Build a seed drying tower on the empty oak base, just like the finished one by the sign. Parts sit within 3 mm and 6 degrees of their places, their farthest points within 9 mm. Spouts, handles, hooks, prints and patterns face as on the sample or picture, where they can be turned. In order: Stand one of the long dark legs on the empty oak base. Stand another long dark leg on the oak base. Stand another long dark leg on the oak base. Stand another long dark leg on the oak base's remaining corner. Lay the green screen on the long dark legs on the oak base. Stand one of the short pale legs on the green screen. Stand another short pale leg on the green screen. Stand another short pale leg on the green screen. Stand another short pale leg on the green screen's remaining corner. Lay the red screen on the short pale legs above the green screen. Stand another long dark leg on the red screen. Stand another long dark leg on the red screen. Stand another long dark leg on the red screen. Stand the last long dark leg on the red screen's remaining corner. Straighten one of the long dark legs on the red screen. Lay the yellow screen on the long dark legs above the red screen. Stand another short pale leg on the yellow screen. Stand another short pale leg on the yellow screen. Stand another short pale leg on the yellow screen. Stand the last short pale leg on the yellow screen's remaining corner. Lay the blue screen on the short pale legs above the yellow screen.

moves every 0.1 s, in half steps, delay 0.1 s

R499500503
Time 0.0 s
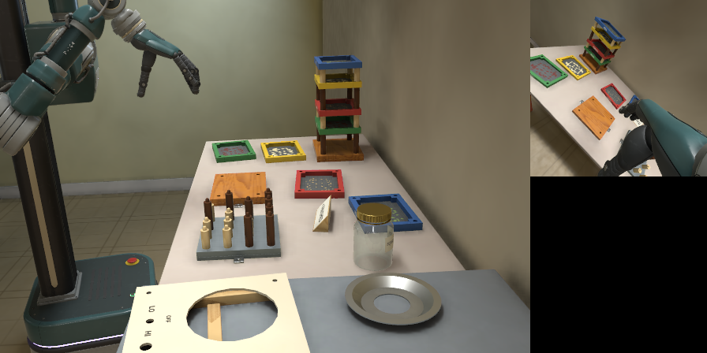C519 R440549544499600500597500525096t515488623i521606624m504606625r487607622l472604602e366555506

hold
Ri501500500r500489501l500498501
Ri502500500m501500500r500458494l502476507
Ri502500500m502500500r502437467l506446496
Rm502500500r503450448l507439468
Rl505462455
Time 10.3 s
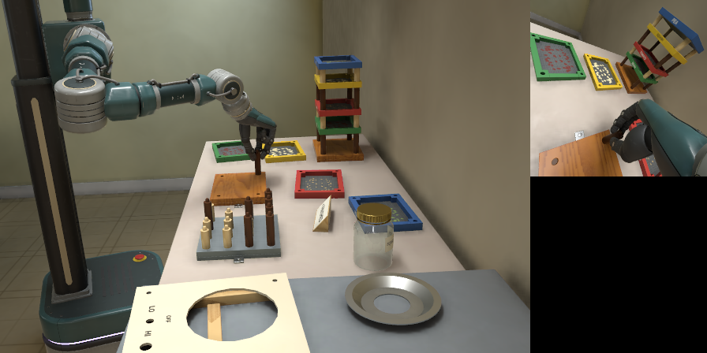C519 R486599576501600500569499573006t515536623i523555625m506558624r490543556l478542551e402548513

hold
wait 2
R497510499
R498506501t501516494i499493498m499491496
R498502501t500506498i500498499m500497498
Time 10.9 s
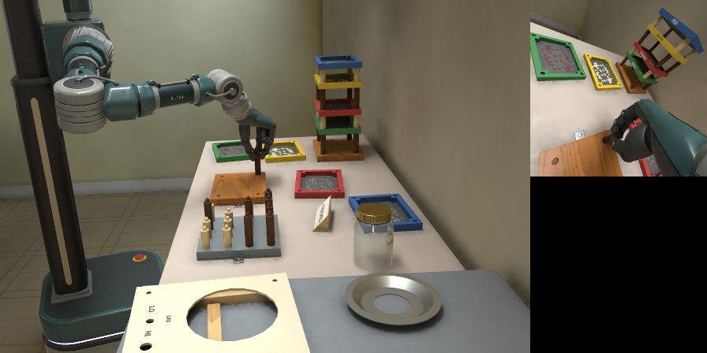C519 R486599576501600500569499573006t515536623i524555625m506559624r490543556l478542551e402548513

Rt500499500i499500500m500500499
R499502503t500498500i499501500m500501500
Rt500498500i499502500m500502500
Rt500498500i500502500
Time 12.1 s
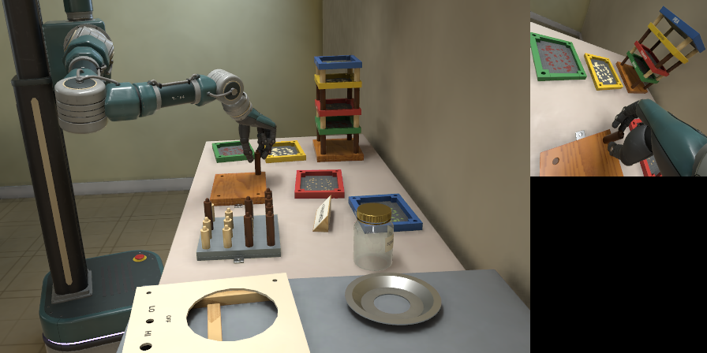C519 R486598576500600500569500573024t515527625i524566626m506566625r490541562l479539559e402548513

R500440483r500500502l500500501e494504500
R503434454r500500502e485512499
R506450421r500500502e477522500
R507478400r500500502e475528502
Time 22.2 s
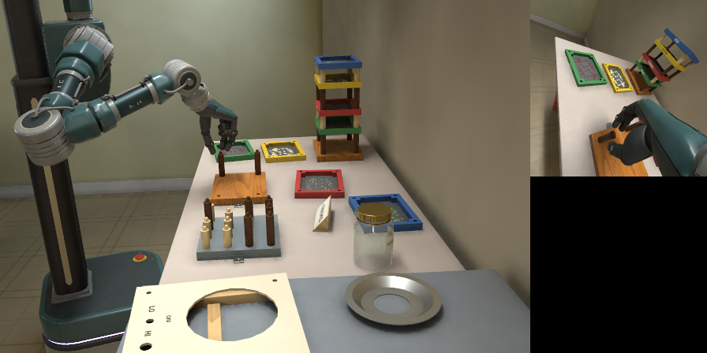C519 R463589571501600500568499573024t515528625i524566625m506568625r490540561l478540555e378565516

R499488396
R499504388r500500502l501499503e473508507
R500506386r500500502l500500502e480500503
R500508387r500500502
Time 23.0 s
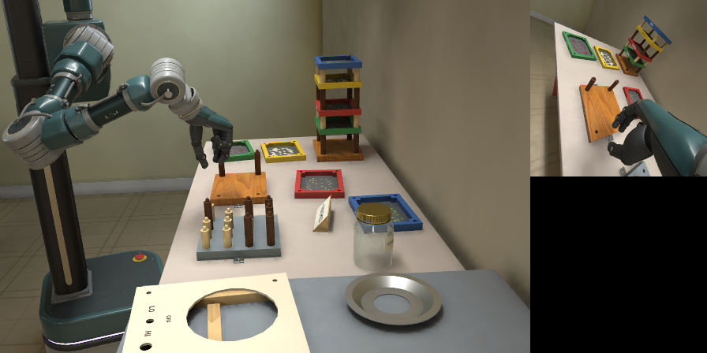C519 R463588527500600501568499573024t515528625i523566625m506566625r490540566l479539559e374566517

R501506389e523474486
R502506391
R501506396
R502504415
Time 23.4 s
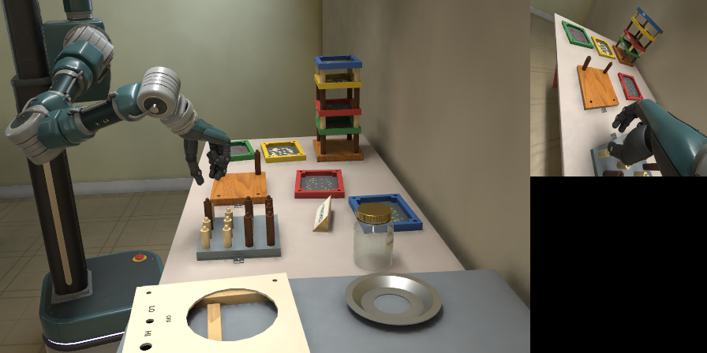C519 R463590505500600501568499573024t515528625i523566625m506566625r490540566l479539559e378561515

R501502438
R500500470
hold
R501498502
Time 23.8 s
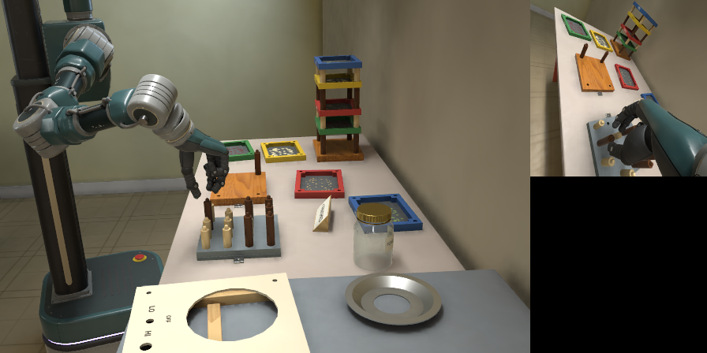C519 R464590493500600500568500573024t515528625i523566625m506566625r490540566l479539559e382559514

hold
hold
hold
R500516500
R501532497t500503500i500498500m500497500
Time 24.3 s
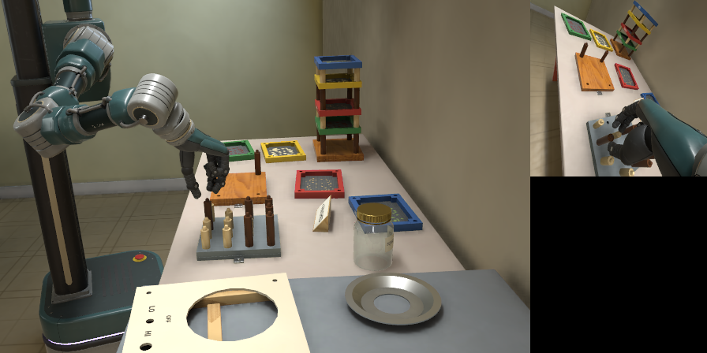C519 R464590493500600500568500573024t515528625i523566625m506566625r490540566l479539559e382559514

R501542497t500506500i500496500m500495500
R500538500i500496500m500495500
R499524503t500505500i500495500m500495500
Rt500505500i500495500m500495500
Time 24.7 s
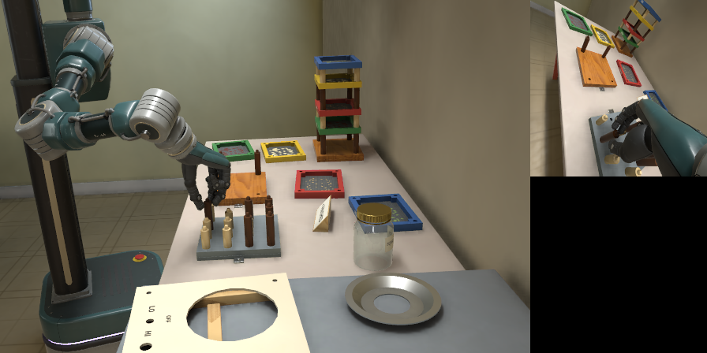C519 R464598493500600500568500573014t515533625i523562625m506561625r490540566l479539559e382561515

Rt500505500i500495500m500495500
Rt500502499i500499500m500499500
R499498503t501511496i499496498m500496498r500500499l500501499
R499492503t502520492i498492496m500492495r500500497l501500498
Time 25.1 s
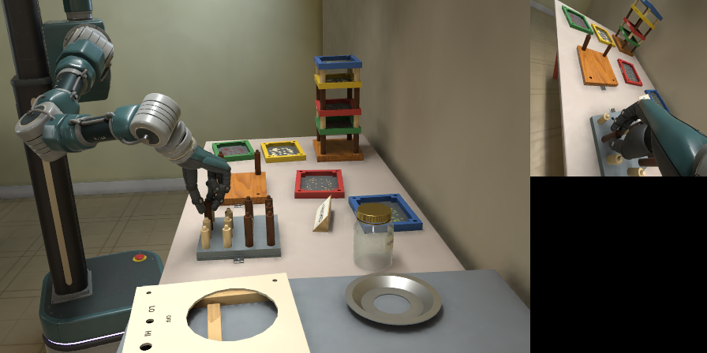C519 R464598493500600500568500573010t515534625i524559626m506559626r490540566l479539559e382562515

R502474506t502525489i498489495m499489494l501500497
R506458517t502524490i498488495r500500497l501501497e504484494
R522464550500500500500m499489494r500500497l501500497e503490497
R539484582i498486495m500489495r500500497l500500498e506500500
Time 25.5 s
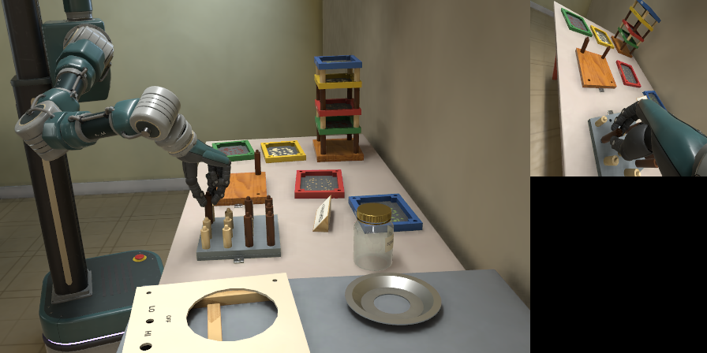C519 R465593495500600500568500573006t515538624i524560625m505558625r490540562l479540556e382560514

R551498603r500500497l500500498e511506502
R553500607
R550500605r500501497l500501498
R550500605
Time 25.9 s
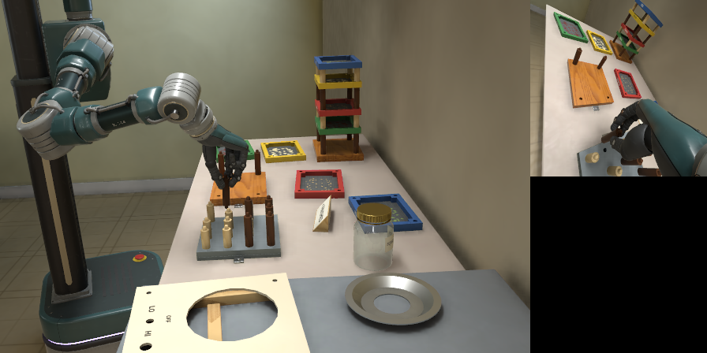C519 R475592515500600500568501573005t515538624i525559625m506557625r490540559l479540553e385560514

R549500603502502499500
R548498600r500501499l500501499
R538500582e530482496
R528500560e526480495
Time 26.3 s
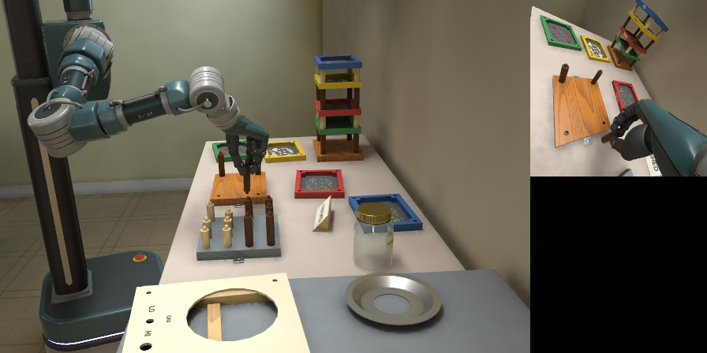C519 R484593535499600500569500572005t515538624i525559625m506557625r490541557l478541552e391558514

R514500533r500501499l500501499
hold
hold
hold
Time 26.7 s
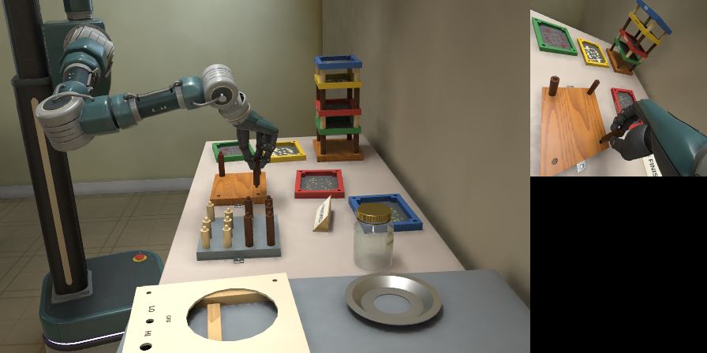C519 R487593540500600500569500572005t515538624i525559625m506557625r490542556l478542551e393556513

hold
R502504499
R504510499
R504514499
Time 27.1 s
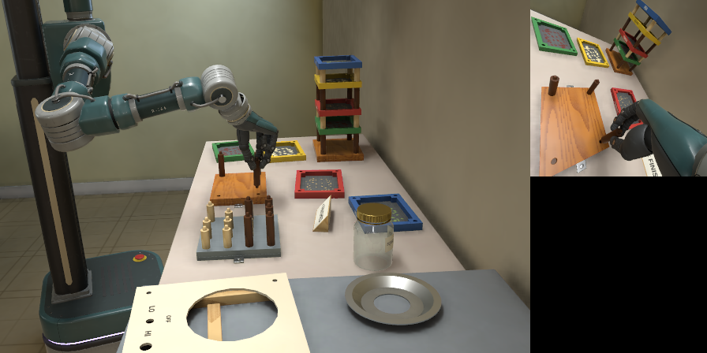C519 R488594540500600501569500572005t515538624i525559625m506557625r490542556l478542551e393556513

R500512500
R499512503
R499512503
R498510501
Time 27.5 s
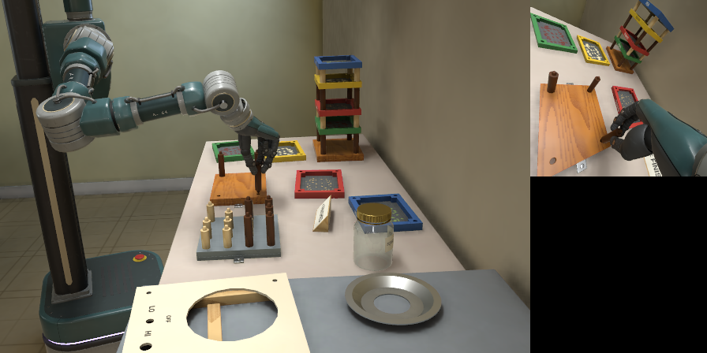C519 R488597540500600501569500572005t515538624i525559625m506557625r490542556l478542551e393557513

R498508501
R496508499
R493510498
R492518496t503522491i496486495r499501499
